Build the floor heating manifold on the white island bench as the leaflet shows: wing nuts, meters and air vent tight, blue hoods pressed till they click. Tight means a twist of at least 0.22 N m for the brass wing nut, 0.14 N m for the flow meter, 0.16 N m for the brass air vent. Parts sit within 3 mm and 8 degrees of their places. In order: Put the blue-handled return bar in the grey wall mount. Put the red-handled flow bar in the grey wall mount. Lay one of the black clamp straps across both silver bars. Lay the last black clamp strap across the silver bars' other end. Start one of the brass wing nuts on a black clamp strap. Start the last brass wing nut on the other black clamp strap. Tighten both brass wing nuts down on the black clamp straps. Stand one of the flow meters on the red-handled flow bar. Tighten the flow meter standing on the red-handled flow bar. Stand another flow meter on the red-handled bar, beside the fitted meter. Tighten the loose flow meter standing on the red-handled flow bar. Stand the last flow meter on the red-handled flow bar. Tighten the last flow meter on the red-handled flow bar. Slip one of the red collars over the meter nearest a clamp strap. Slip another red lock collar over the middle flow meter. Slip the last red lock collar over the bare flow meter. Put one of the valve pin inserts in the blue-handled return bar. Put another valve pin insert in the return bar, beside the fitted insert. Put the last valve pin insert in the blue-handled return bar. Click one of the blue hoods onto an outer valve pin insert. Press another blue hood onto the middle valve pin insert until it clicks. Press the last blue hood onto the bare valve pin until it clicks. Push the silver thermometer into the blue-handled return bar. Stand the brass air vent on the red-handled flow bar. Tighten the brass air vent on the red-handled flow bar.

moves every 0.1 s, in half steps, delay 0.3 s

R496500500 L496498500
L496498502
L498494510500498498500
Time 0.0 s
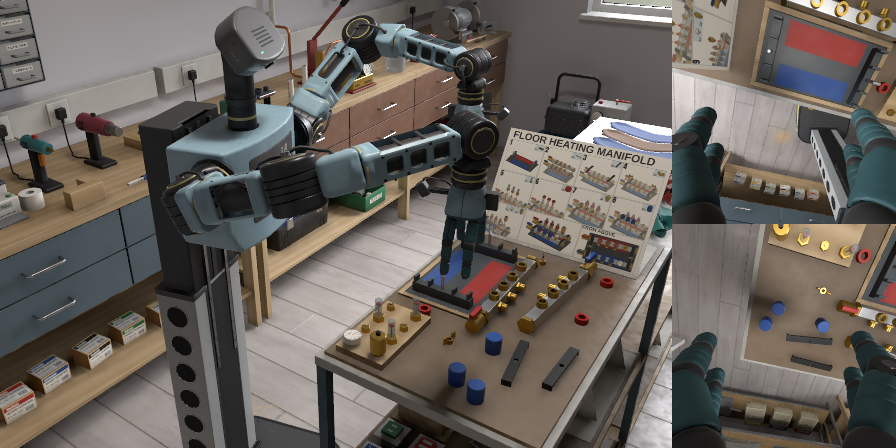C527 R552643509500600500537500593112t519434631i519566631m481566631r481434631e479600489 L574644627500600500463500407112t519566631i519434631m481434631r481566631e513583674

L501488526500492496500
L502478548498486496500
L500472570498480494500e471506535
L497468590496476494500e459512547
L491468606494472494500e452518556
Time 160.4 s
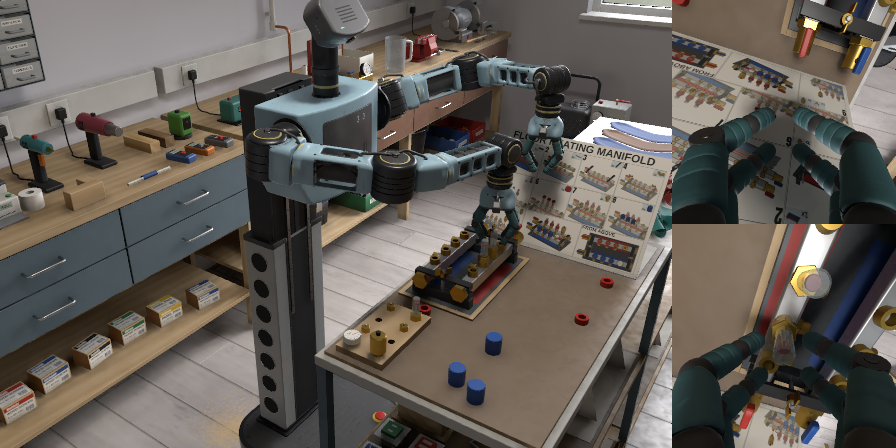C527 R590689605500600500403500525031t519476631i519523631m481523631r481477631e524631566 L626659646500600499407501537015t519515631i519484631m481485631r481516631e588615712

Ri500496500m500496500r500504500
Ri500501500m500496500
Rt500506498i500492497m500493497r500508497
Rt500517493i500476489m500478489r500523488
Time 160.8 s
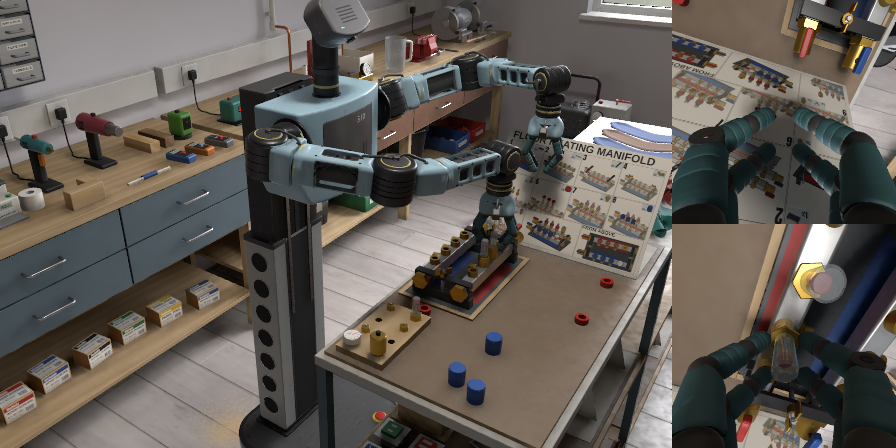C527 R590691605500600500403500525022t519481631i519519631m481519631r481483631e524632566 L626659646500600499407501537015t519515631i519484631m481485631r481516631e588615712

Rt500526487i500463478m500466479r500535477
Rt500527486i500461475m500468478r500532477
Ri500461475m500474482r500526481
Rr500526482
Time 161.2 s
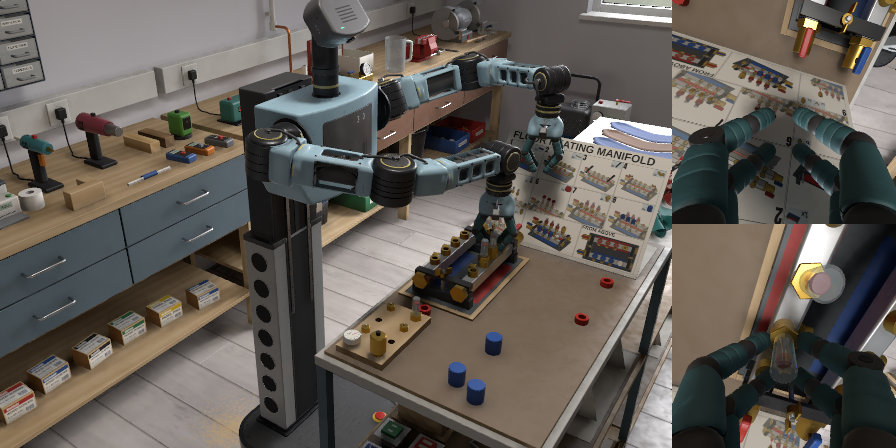C527 R590692605500600500403500525018t519483630i519517630m481507627r481495627e524632566 L626659646500600499407501537015t519515631i519484631m481485631r481516631e588615712

R500498498500520500500i500462476m500475483r500525482
R504498496500554500500t499525487
R510498492500588500500
R512498490500608498500
R510498488500610498500
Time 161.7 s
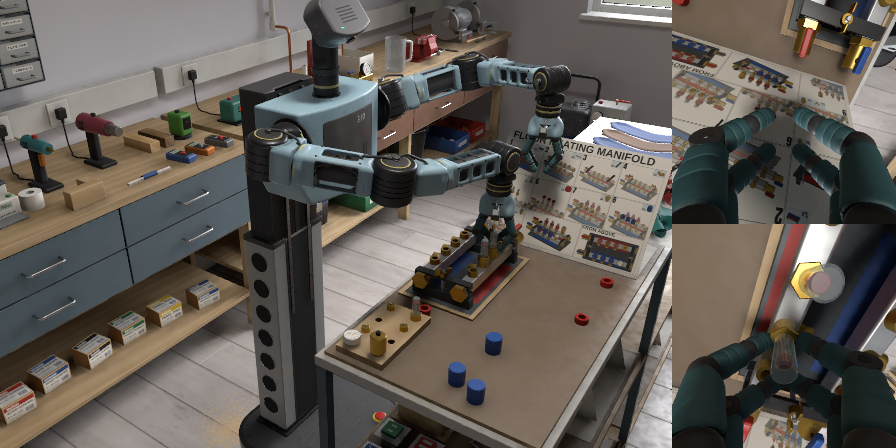C527 R590692605500600500406500533017t519484630i519517630m481506626r481496626e524632566 L626659646500600499407501537015t519515631i519484631m481485631r481516631e588615712

R508498488500600498500
R506498490500584500500e500506508
R504498490500570500500t502525488i500463477m500476484r500524483e502508508
R502498492500554500500
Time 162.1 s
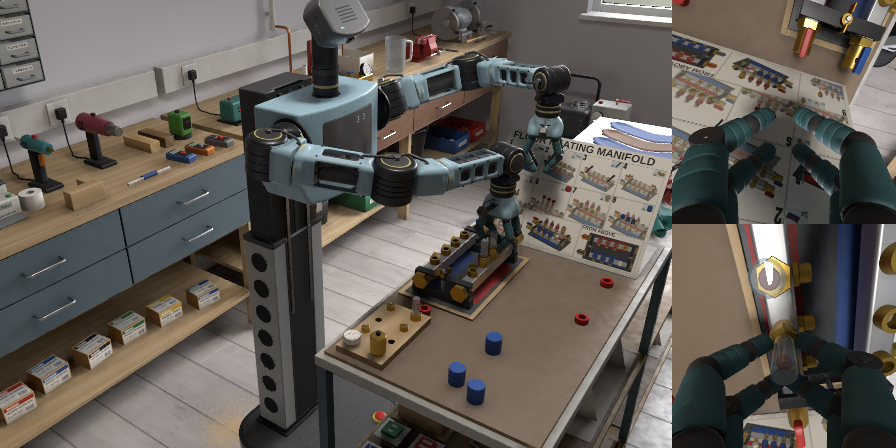C527 R592692603500600500439500579017t517484629i519517630m481506626r481496626e524632567 L626659646500600499407501537015t519515631i519484631m481485631r481516631e588615712

R500498494500538500500
Rt501513495i500479491m500487493r500513493
Rt499500500i500499500m500499500r500501500
R490498496500500500500t499497500i500502500m500502500r500498500
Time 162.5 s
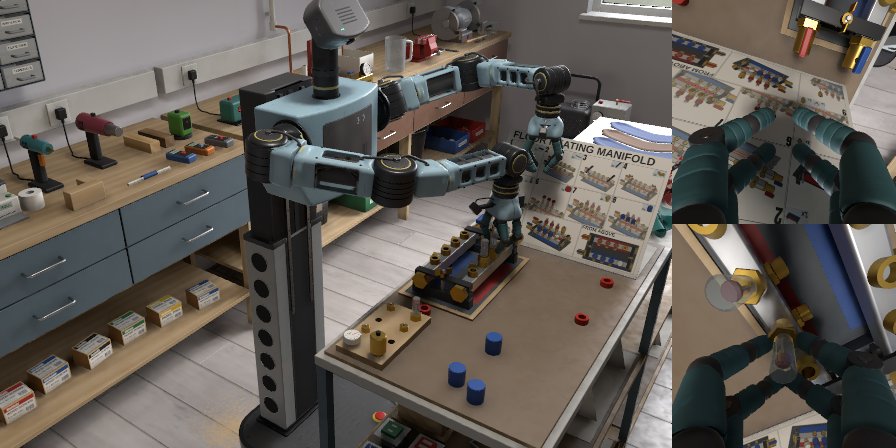C527 R593692602500600501467500594018t516483630i519518631m481506626r481496626e524633568 L626659646500600499407501537015t519515631i519484631m481485631r481516631e588615712

R490498498500494498500t500496500i500504500m500504500r500496500
R492498500498488500500t500496500i500503500
R494500500498486500500
R496500502500488500500i500501499
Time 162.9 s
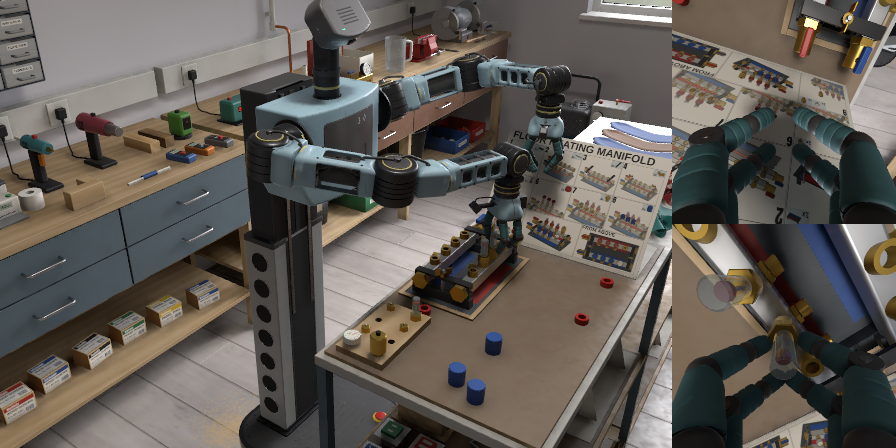C527 R593691602500600501470500596024t516481630i519521631m481508627r481493627e524633567 L626659646500600499407501537015t519515631i519484631m481485631r481516631e588615712

Rt500501500m500501500r500499500
Rt501501500m500506502r500493502
Rt502499501i500501501m500509503r500489503
R496498498i500501501m500510503r500488503
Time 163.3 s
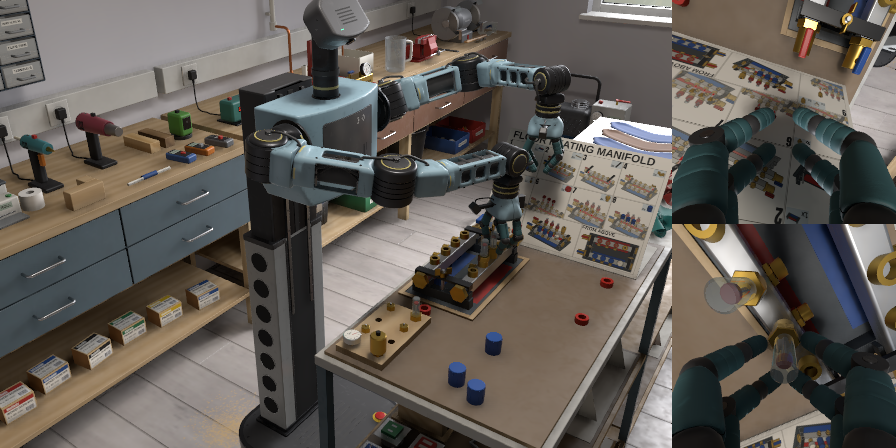C527 R593692602500600500464500593028t516478630i519522630m481510627r481491627e524633567 L626659646500600499407501537015t519515631i519484631m481485631r481516631e588615712

Rm500508503r500491503
Rt501499500m500506502r500494502
Rt501499500
R496480498 L483500485t500506500i500495500m500494500r500505500
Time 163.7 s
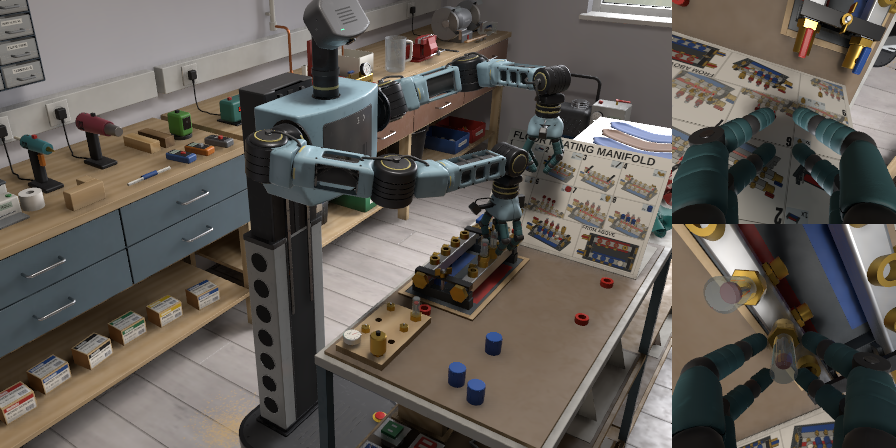C527 R593692602500600500464500593030t518478631i519523631m481520630r481480630e524633567 L626659646500600499407501537015t519515631i519484631m481485631r481516631e588615712

R494446496 L459504459
R481412481r500499500 L430510430m500495500
R463390455 L403514403
R439392422 L386520388e526484433
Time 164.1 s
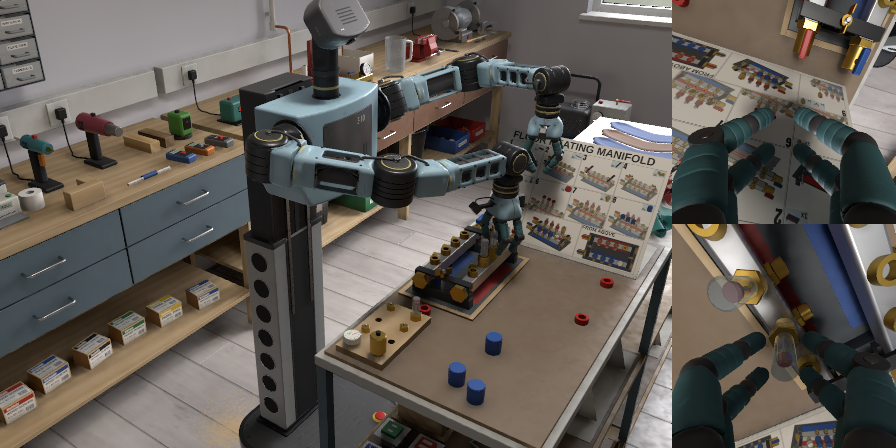C527 R593689602500600500464500593031t519477631i519523631m481523631r481478631e524632567 L624659644500600499407501537022t519519631i519481631m481481631r481519631e588615711

R421408394 L376522378500500502500e527480417
R408432377 L374526376e527482405
R400454367 L374526378e525486391
R396470363 L374530378e518486381
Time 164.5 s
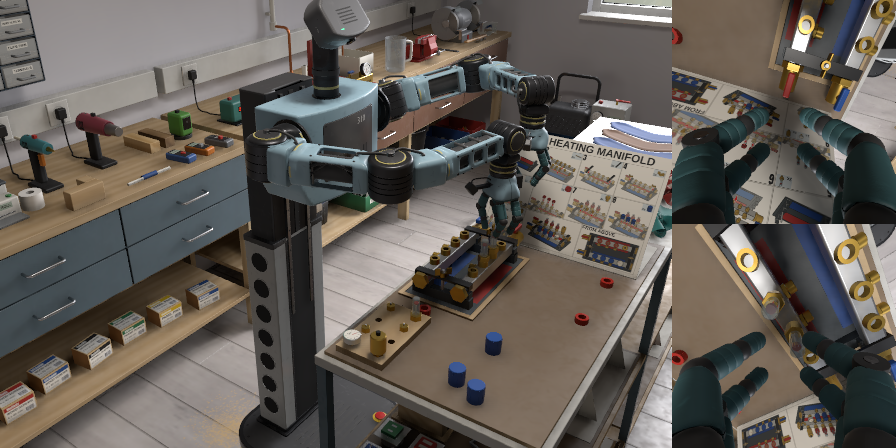C527 R586673593501600500464500593031t519477631i519523631m481523631r481477631e519625553 L609662628501600500407501537026t519521631i519479631m481479631r481521631e592613702

R396482361 L374532378
R394490361 L376534378
R393496359 L376534378
R393502359 L376536378
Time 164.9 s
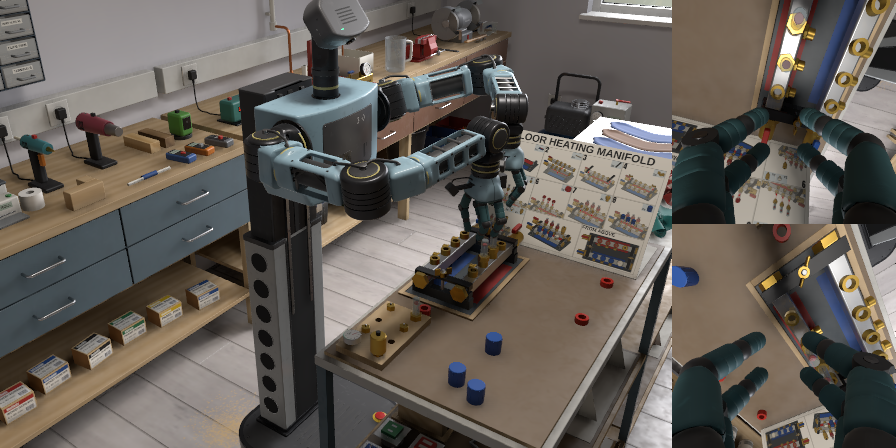C527 R571667571502600500464500593031t519477631i519523631m481523631r481477631e504624533 L589667608500600501407500537026t519521631i519479631m481479631r481521631e595610684

R394506361 L376538378
R394510361 L376542378e453512349
R396512361 L376544380498500500500
R396514361 L378550382
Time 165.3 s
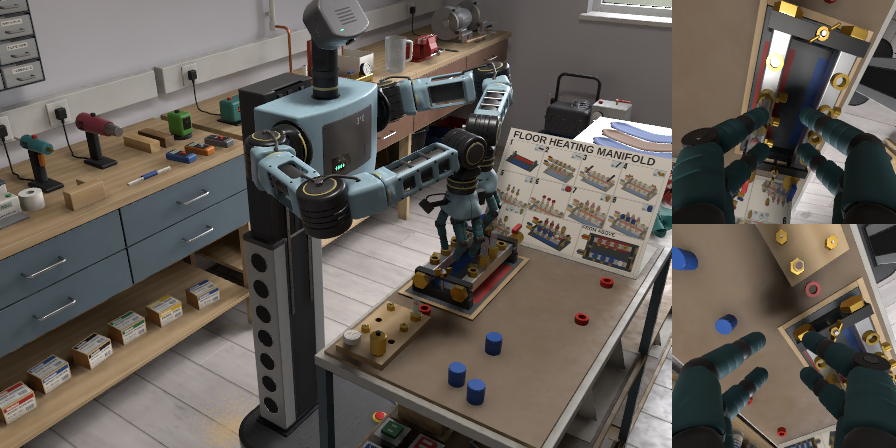C527 R555667549502600501464500593031t519477631i519523631m481523631r481477631e484626520 L570672589500600501407500537026t519521631i519479631m481479631r481521631e593611661

R396516363 L380554384
R396518363 L393558395
R398520365 L411560413
R404520375 L438550440
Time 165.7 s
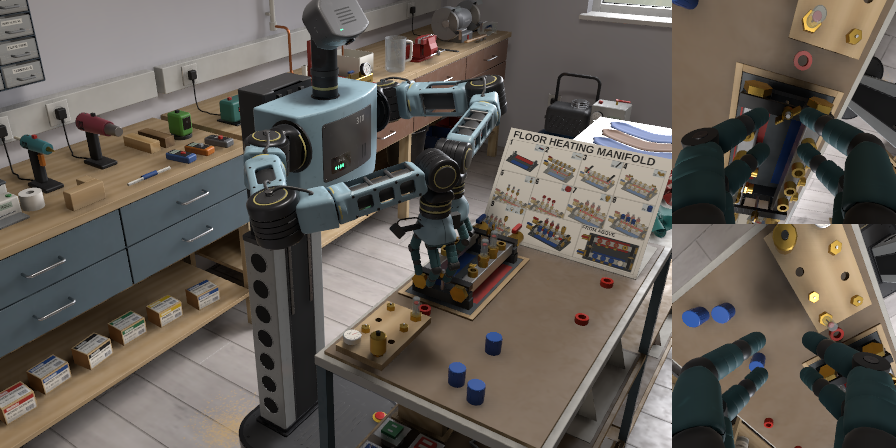C527 R539669527501600501464500593031t519477631i519523631m481523631r481477631e463627515 L552680569500600501407500537026t519521631i519479631m481479631r481521631e582614638

R419516395 L465532469
R440512424 L486514488
R467506457
hold
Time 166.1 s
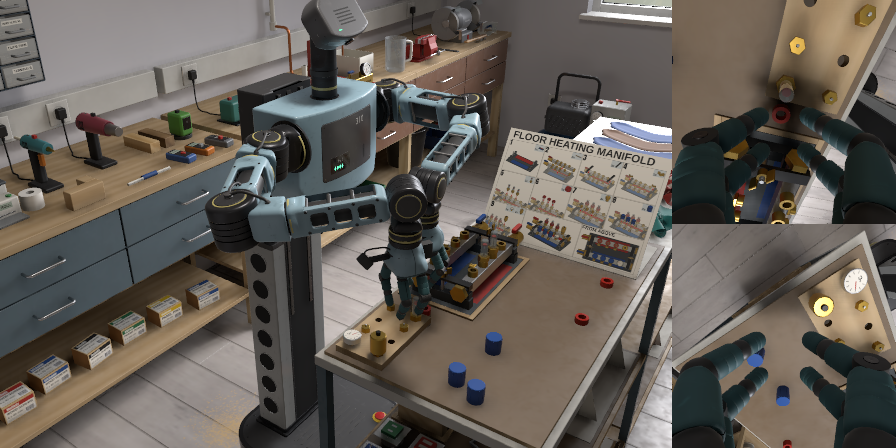C527 R523672506501600501464499593031t519477631i519523631m481523631r481477631e448627516 L540688557500600501407500537026t519521631i519479631m481479631r481521631e572620626

R496500496
hold
hold
hold
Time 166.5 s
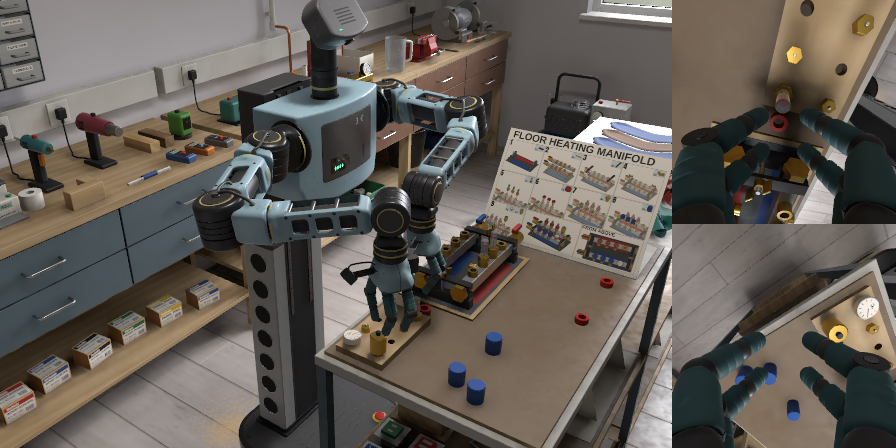C527 R519673501501600501464500593031t519477631i519523631m481523631r481477631e444627516 L539689557500600500407500537026t519521631i519479631m481479631r481521631e571620626

hold
R500498506 L500500504
L502500506
R502498506
hold
R500498504
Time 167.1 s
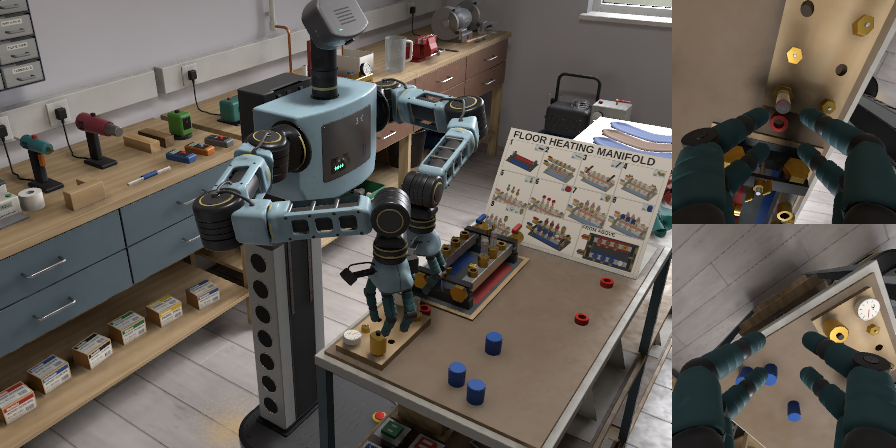C527 R519673501500600500464500593031t519477631i519523631m481523631r481477631e444627516 L539689557500600500407500537026t519521631i519479631m481479631r481521631e571620626

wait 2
L498516504
L500532504
L500542504
L500540504500502500500t500495500i500505500m500505500r500495500
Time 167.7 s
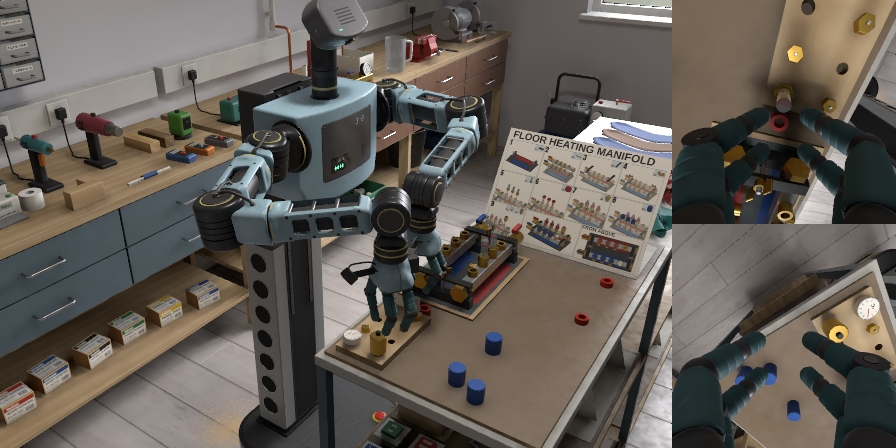C527 R519673501500600500464500593031t519477631i519523631m481523631r481477631e445627516 L539689557500600500407500537026t519521631i519479631m481479631r481521631e572620626

L500530504
L500518502i500505500m500505500r500495500
Lt500495500i500505500m500505500r500495500
Lt500495500i500505500m500505500r500495500
